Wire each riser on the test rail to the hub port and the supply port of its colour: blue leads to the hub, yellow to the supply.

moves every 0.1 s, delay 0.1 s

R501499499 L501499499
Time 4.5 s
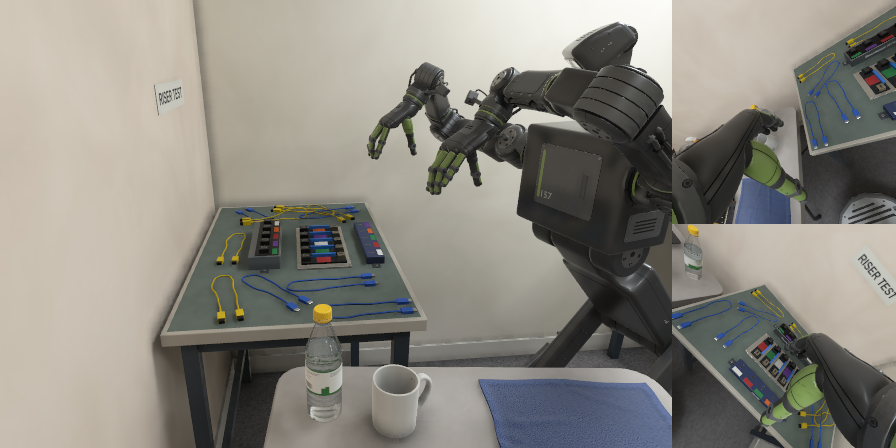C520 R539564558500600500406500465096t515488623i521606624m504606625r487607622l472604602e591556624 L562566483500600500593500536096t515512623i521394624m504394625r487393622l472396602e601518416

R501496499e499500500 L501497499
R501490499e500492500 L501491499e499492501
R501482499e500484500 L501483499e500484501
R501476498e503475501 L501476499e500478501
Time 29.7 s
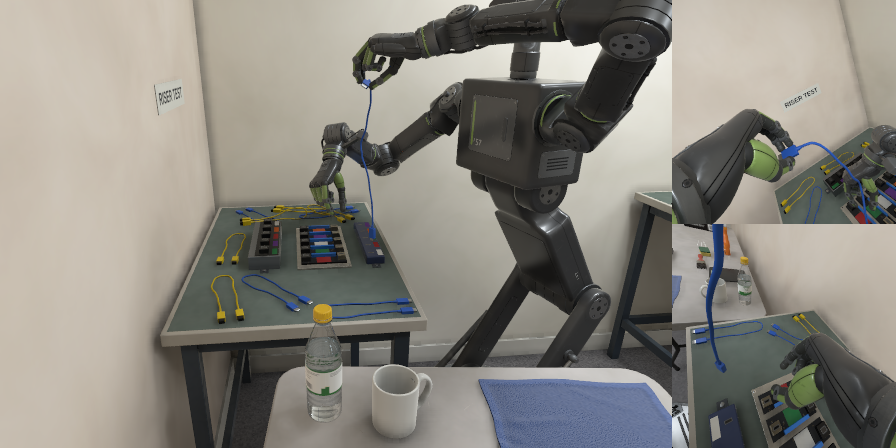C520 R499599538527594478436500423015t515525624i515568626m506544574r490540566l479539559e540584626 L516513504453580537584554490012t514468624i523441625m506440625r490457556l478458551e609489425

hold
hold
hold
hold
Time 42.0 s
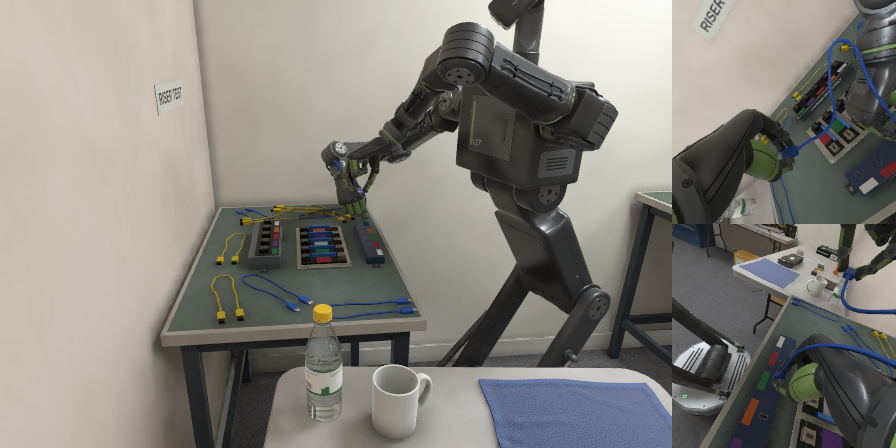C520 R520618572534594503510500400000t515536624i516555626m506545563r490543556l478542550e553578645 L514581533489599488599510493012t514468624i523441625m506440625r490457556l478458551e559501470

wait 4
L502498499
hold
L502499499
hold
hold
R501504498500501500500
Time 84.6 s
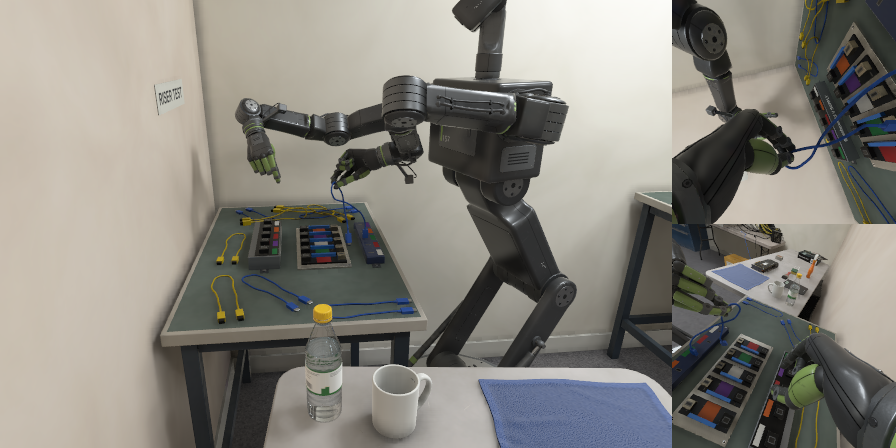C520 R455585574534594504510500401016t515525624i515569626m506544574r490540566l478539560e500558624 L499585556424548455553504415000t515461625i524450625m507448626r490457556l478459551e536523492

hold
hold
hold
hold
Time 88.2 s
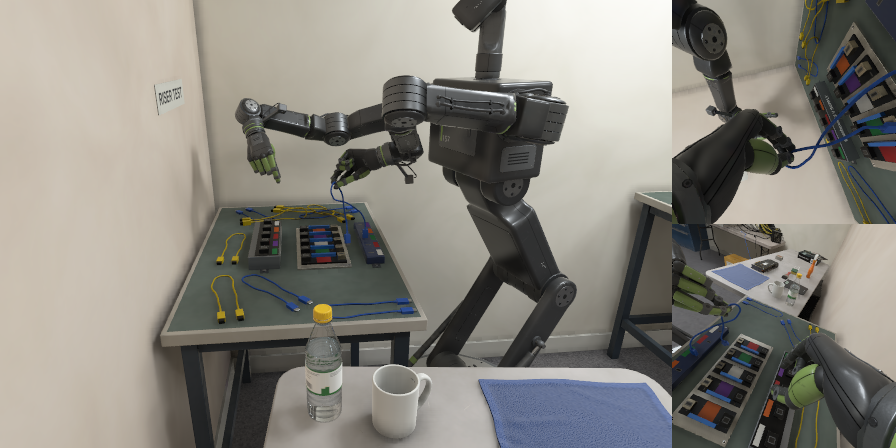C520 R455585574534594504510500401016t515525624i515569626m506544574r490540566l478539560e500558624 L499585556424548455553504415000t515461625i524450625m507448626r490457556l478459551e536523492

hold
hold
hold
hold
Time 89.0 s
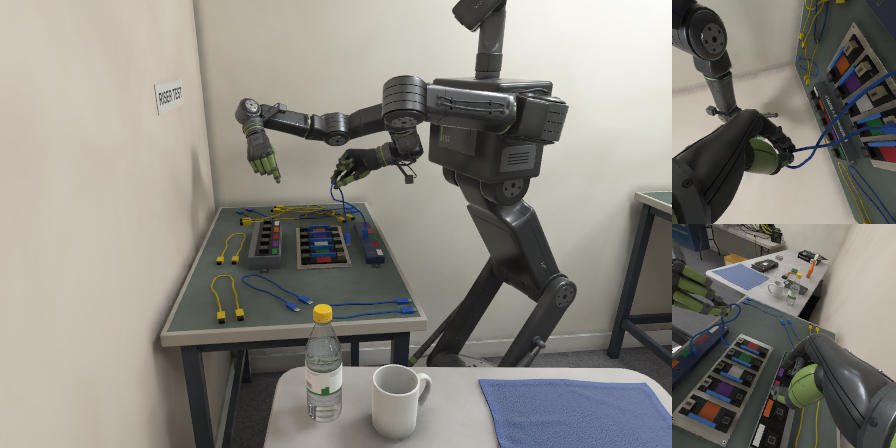C520 R455585574534594504510500401016t515525624i515569626m506544574r490540566l478539560e500558624 L499585556424548455553504415000t515461625i524450625m507448626r490457556l478459551e536523492

hold
hold
hold
hold
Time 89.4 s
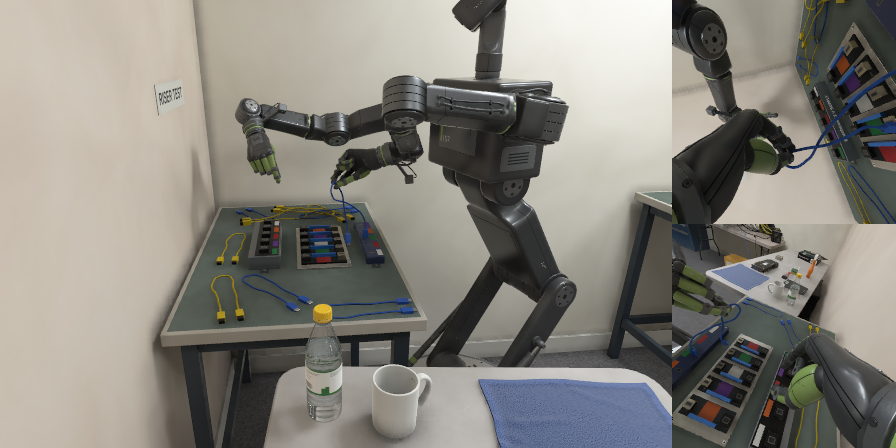C520 R455585574534594504510500401016t515525624i515569626m506544574r490540566l478539560e500558624 L499585556424548455553504415000t515461625i524450625m507448626r490457556l478459551e536523492

hold
hold
hold
hold
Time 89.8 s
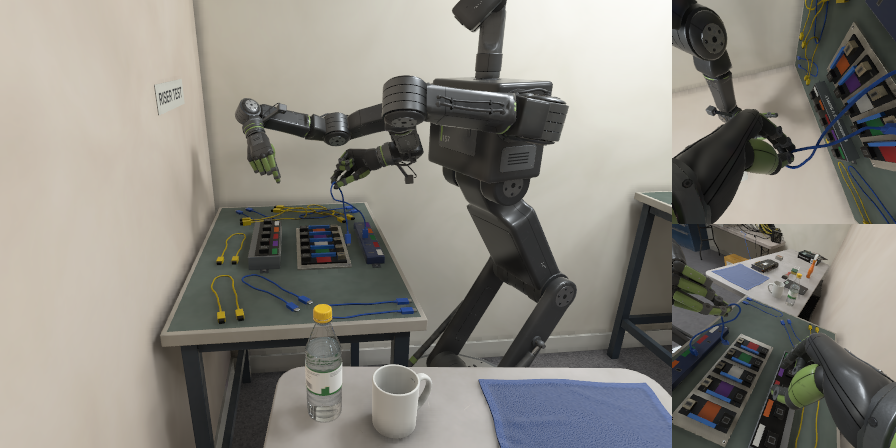C520 R455585574534594504510500401016t515525624i515569626m506544574r490540566l478539560e500558624 L499585556424548455553504415000t515461625i524450625m507448626r490457556l478459551e536523492

hold
hold
R505487497498497499500
R509478493497494499500e496488496
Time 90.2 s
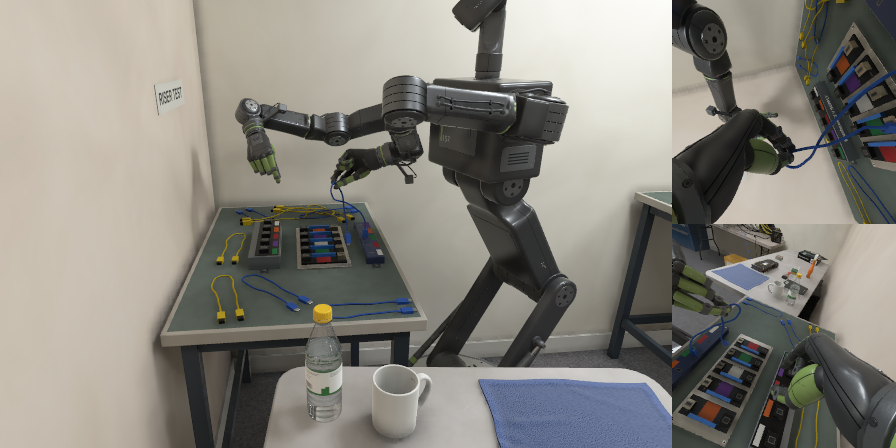C520 R455585574534594504511500401016t515525624i515569626m506544574r490540566l478539560e500557623 L499585556424548455553504415000t515461625i524450625m507448626r490457556l478459551e536523492

R519489484496491498500e499495499
R529508476496490497500
R533524475495489497500
R531530477494489497500
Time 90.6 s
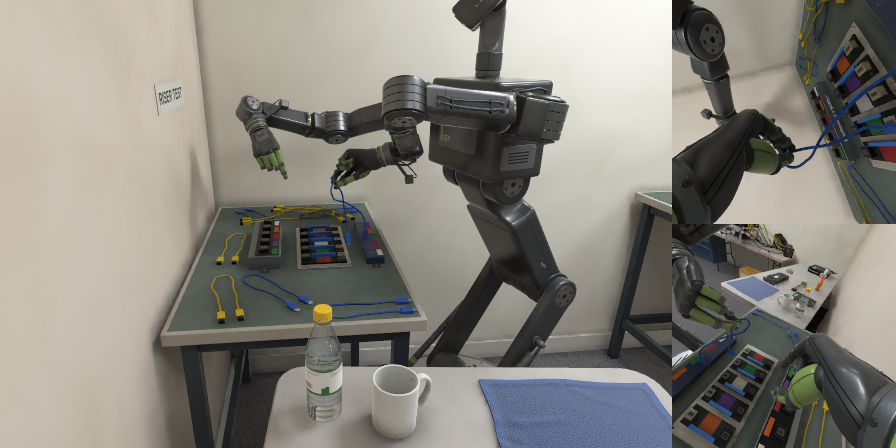C520 R464584567537593503524494403016t515525624i515569626m506544574r490540566l478539560e501560623 L499585556424548455553504415000t515461625i524450625m507448626r490457556l478459551e536523492

R529534481495489497500
R529536483495490497500
R528538485494490497500
R528539486494489497500
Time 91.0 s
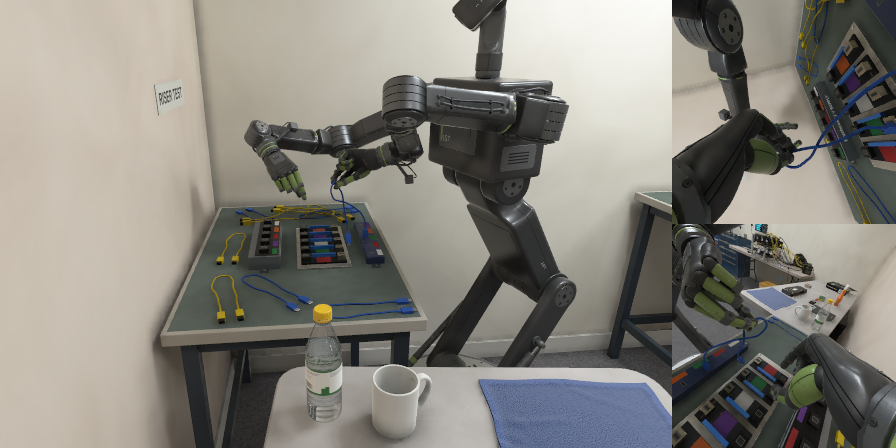C520 R476599559541591502538485409016t515525624i515569626m506544574r490540566l478539560e505571621 L499585556424548455553504415000t515461625i524450625m507448626r490457556l478459551e536523492

R528539489495489498500
R527538492495490498500 L501499500
R524534496496491498500
R521529499497492498500
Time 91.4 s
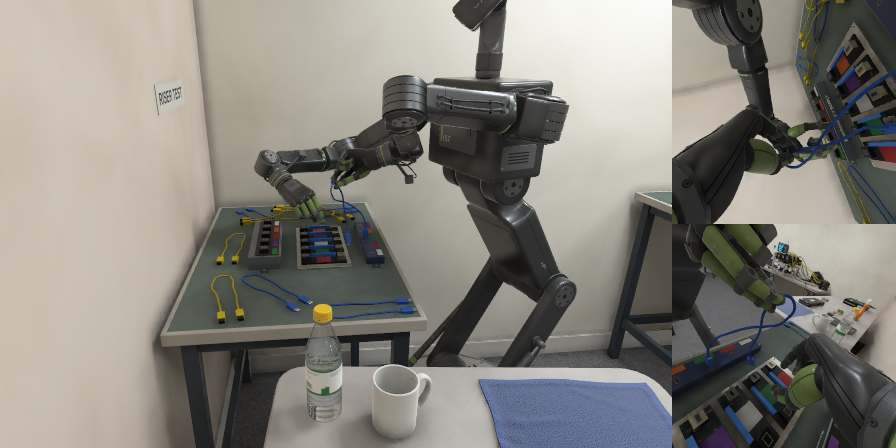C520 R488616555544590501552476418016t515525624i515569626m506544574r490540566l478539560e510580618 L499585556424548455553504415000t515461625i524450625m507448626r490457556l478459551e536523492

R516521501497495499500
R511513501498497499500
R506506501
R504502500
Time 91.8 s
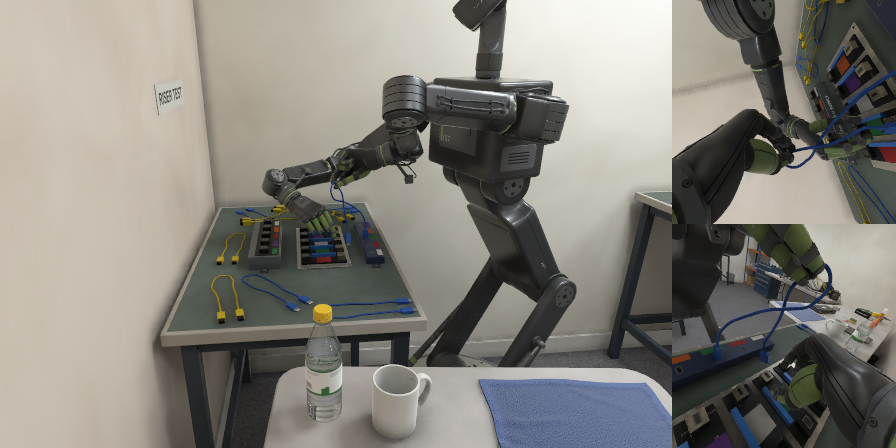C520 R494625555546589502557472423016t515525624i515569626m506544574r490540566l478539560e513584617 L499585556424548455553504415000t515461625i524450625m507448626r490457556l478459551e536523492

hold
R501499500
hold
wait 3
R511496492501500501500
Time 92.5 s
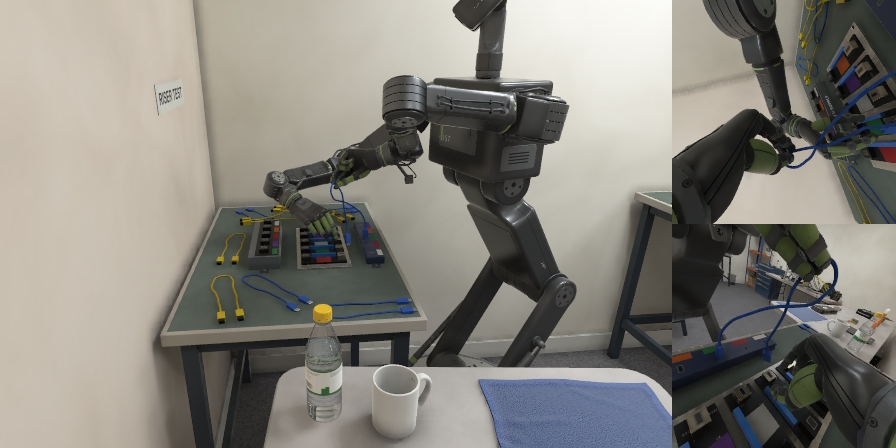C520 R494625555546589502557472423016t515525624i515569626m506544574r490540566l478539560e513584617 L499585556424548455553504415000t515461625i524450625m507448626r490457556l478459551e536523492

R521494486501499502500e504504505
R525496492e506505510
R524498501500499501500
R519499506
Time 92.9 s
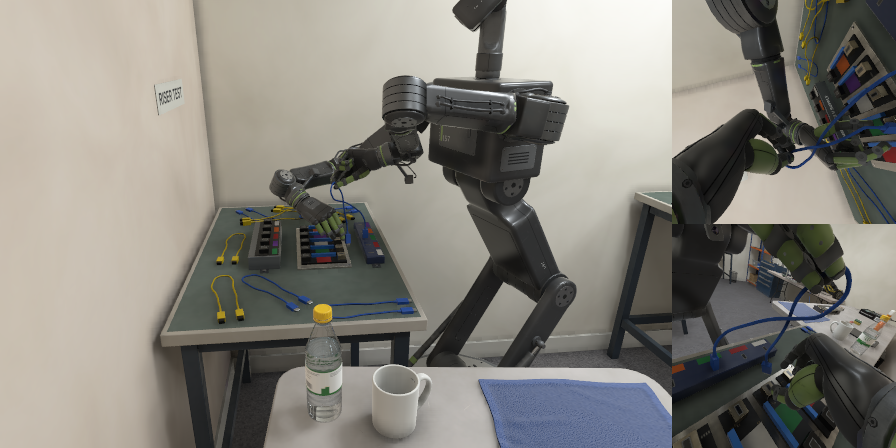C520 R502624552544590503558474423016t515525624i515569626m506544574r490540566l478539560e516586622 L499585556424548455553504415000t515461625i524450625m507448626r490457556l478459551e536523492

R513499506
R507499504500500500500
hold
R501499499
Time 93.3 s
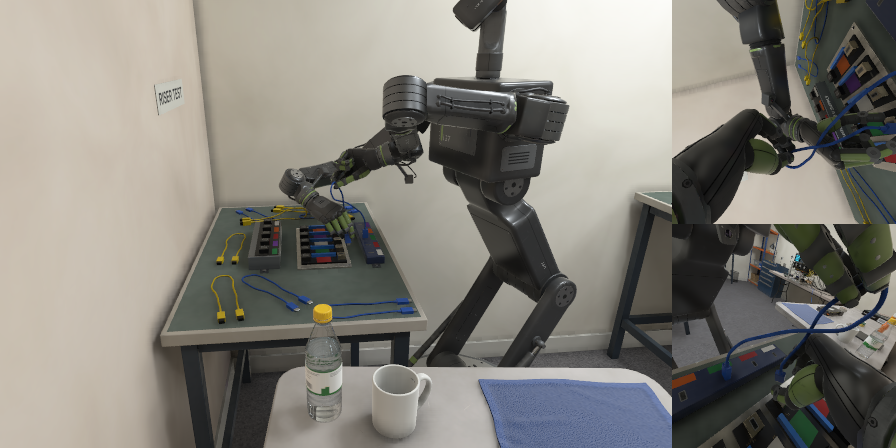C520 R506624555543590503559474423016t515525624i515569626m506544574r490540566l478539560e518587625 L499585556424548455553504415000t515461625i524450625m507448626r490457556l478459551e536523492

Rt500505500i500494500
hold
Ri500494500
Rt500504500i501494500
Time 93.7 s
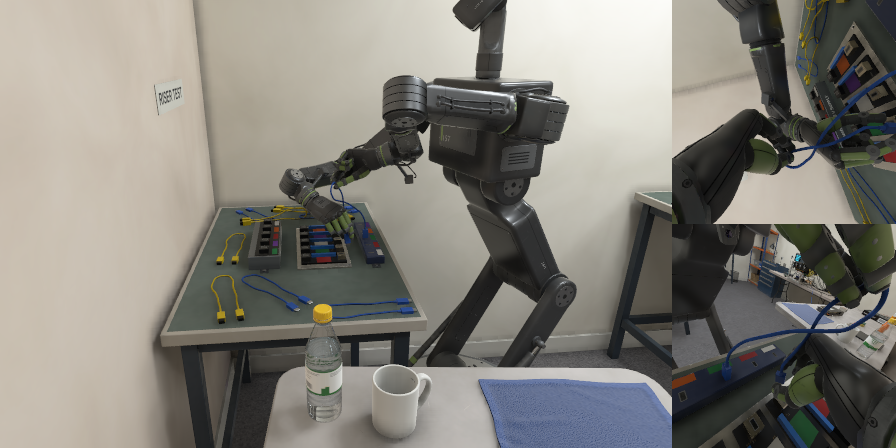C520 R506624554543590503559474423010t515529624i515564626m506544574r490540566l478539560e518587625 L499585556424548455553504415000t515461625i524450625m507448626r490457556l478459551e536523492

Rt500504500i501494500
Rt500504500i501494500
Rt500504500i501494500
Rt500504500i501494500
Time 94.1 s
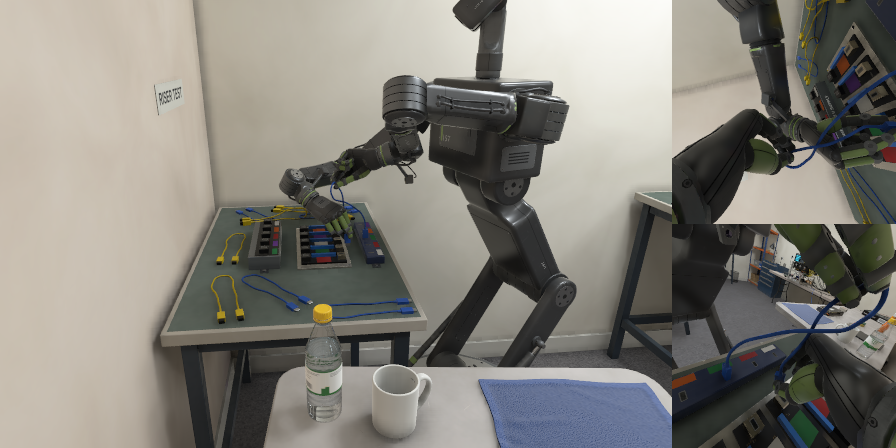C520 R506624554544590503559474423002t515534624i516557626m506544574r490540566l478539560e518587625 L499585556424548455553504415000t515461625i524450625m507448626r490457556l478459551e536523492

Rt500502500
Rt500504499i500494498m500500499r500500499
Rt501509497i501491496m500500497r500500497l501501498
Rt502514495i502490495
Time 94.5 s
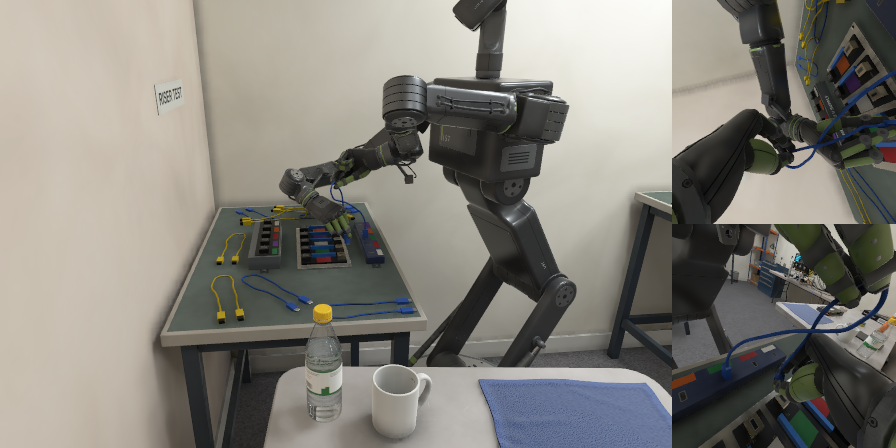C520 R506624554544590503559474423000t515533625i516553626m506544574r490540566l478539559e518587625 L499585556424548455553504415000t515461625i524450625m507448626r490457556l478459551e536523492

Ri502491496m500500497r500500497l501501497
Rm500500497r500500497
Rt501511497i501489496m500500497r500500497l500500498
Rm500500497r500500497l500500498
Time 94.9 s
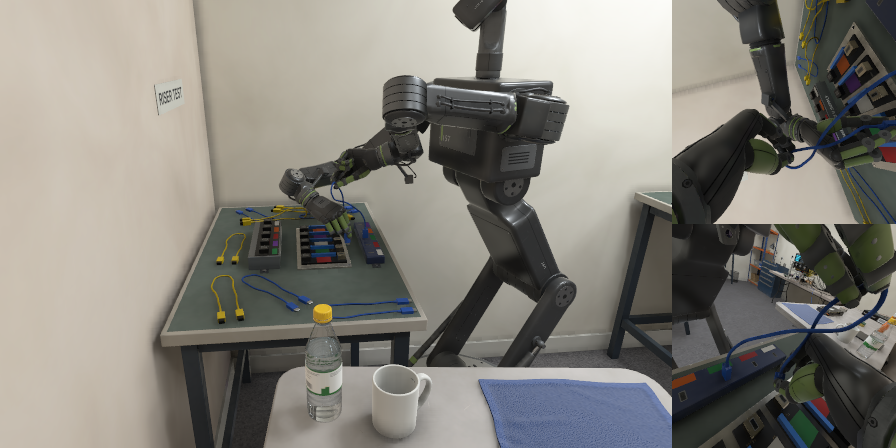C520 R506624554543590503559474423000t515536624i517554626m506544570r491540562l479540556e518587625 L499585556424548455553504415000t515461625i524450625m507448626r490457556l478459551e536523492

hold
Rm500500497r500500497l500501498
hold
Rt502511496m500500497r499501498l500501498
R501499500
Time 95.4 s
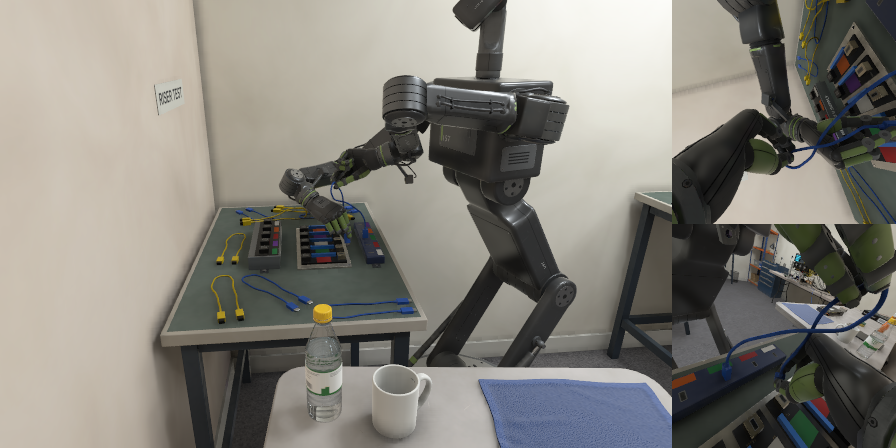C520 R506624554544590503559474423000t515535624i516554626m506544565r491540558l479541553e518587625 L499585556424548455553504415000t515461625i524450625m507448626r490457556l478459551e536523492

Rm500501498l500501498
Rr500501499
hold
hold
Rr500502499 Lt501488496i499505498m499505497r500500501
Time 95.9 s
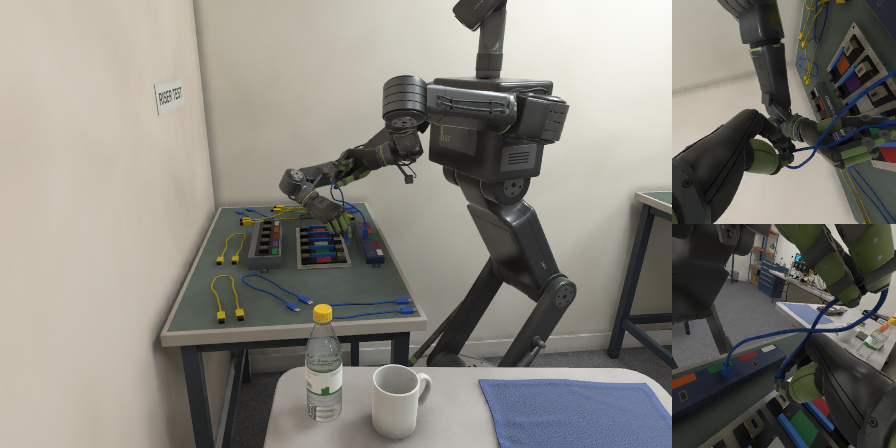C520 R506624554544590503559474423000t515535624i516554626m506545563r490541556l478542551e518587625 L499585556424548455553504415000t515461625i524450625m507448626r490457556l478459551e536523492

Lt501498498i500496500m500496499r500500503l500501501
Lt500510500i500485501m500487500r500502508l501502506
Lt500514500i500482500m500484500r500501506l501502505
Lt500514500i499486499m500487500
Lt500507500i499494500m500494500r500500502l500500502
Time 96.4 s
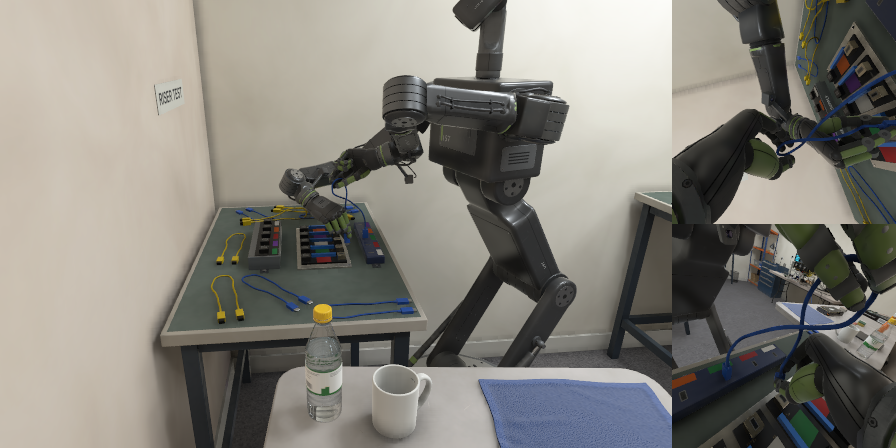C520 R506624554544590503559474423000t515535624i516554626m506545563r490543556l478542551e518587625 L499585556424548455553504415021t515471625i524435626m507434625r490459563l479461556e536523492

Lt500502500i500499500m500499500r500500502
Ll500500502
L505496502r500500501e500503501
L512492505r500501501l501500502e499509500
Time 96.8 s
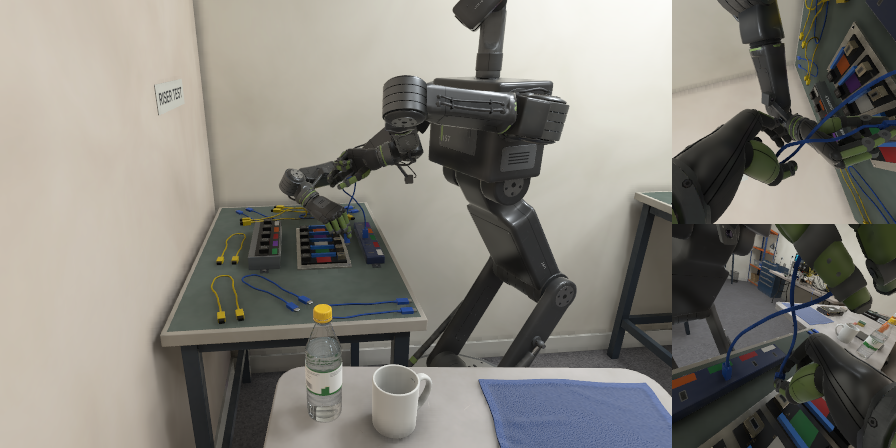C520 R506624554544590503559474423000t515535624i516554626m506545563r490543556l478542551e518587625 L499585556424548455553504415028t515475624i524432625m507431625r490459565l478461558e536524492

L518489509e498517502
L522486512e497520503
R501497500502503500500 L520481507499500499500e499520500
R500491500505509501500 L513473497497501497500e502513488
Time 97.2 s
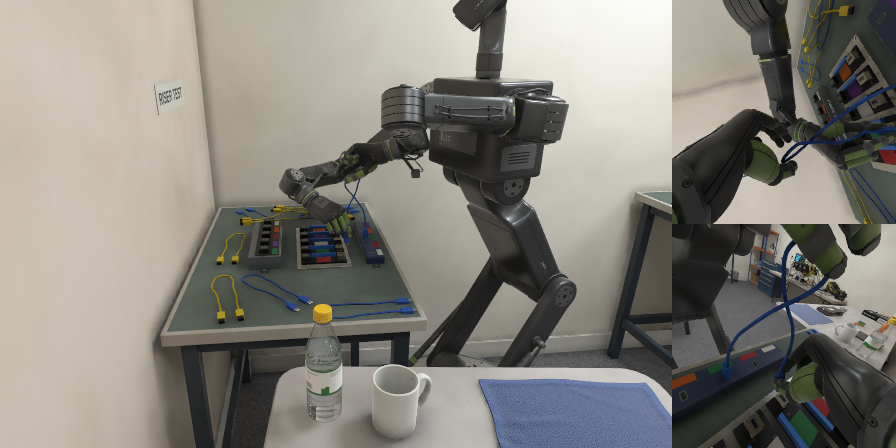C520 R506624554544590503559474423000t515535624i516554626m506545563r490543556l478542551e518587625 L507580560425548455553504415028t515475624i524432625m507432625r490460566l479461560e535531492

R499485500508515501500 L509476483496501496500e505507475
R497481500510520500500 L510489471495501495500e507497471
R495480501511523499500 L510504471495500495500e506487477
R493478502510525498500 L506512483497500497500e503482490
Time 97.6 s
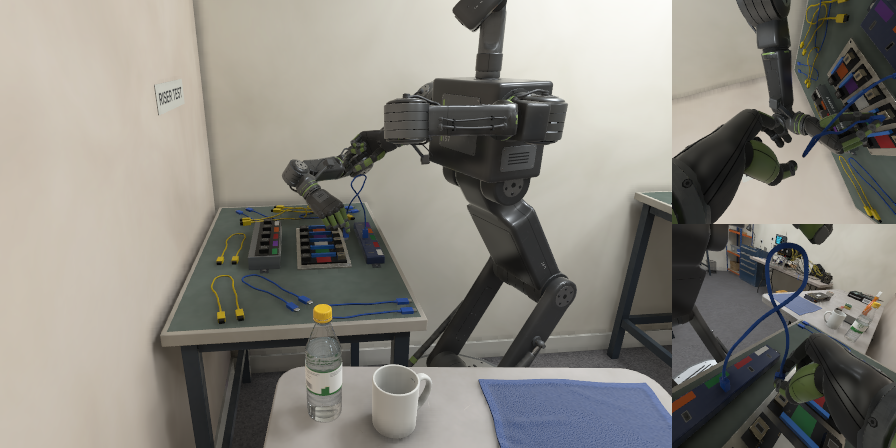C520 R505618555544590503538485409000t515535624i516554626m506545563r490543556l478542551e518585633 L511574552427550453552495414028t515475624i524432625m507432625r490460566l479461560e537530482

R492482503508523498500 L503513494498500498500e501487501
R492493503506520498500
R493501502504515499500 L501501500
R496507501502511499500
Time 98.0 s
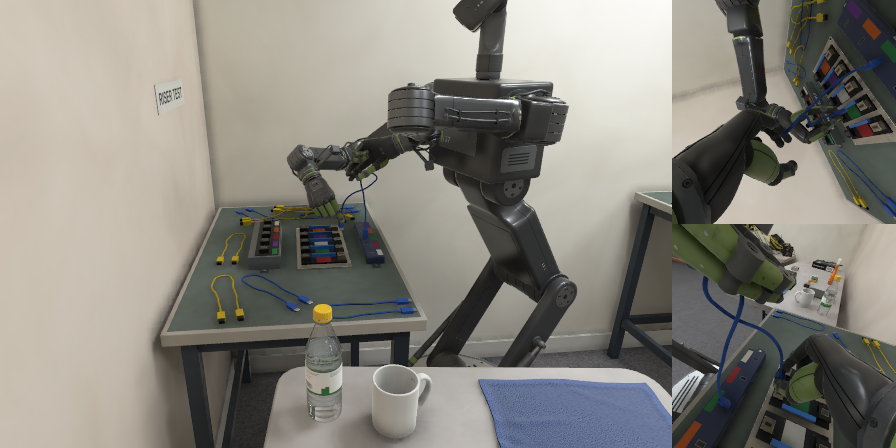C520 R501613556546589498506495400000t515535624i516554626m506545563r490543556l478542551e520583639 L512578549429551452551491415028t515475624i524432625m507432625r490460566l479461560e537527482

R500512499501506499500
R500513499
R500511500
R501506500500500501500
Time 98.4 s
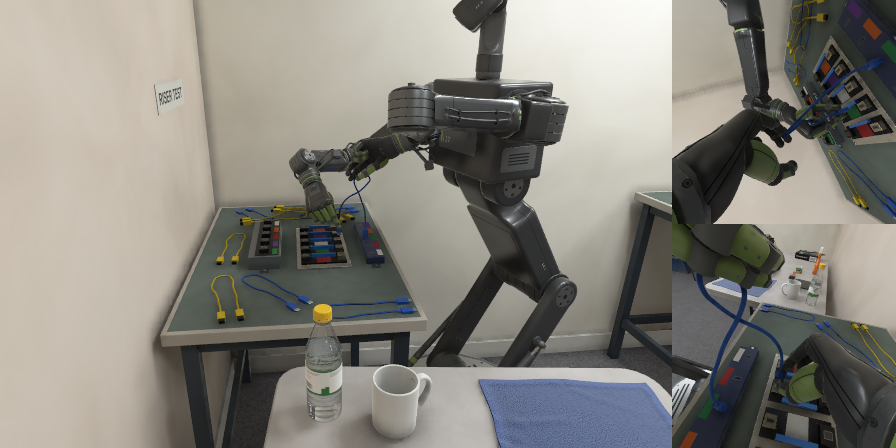C520 R500618556547588496499496400000t515535624i516554626m506545563r490543556l478542551e522585640 L512578549429551452551491415028t515475624i524432625m507432625r490460566l479461560e538527482

hold
hold
hold
R502506496502500499500
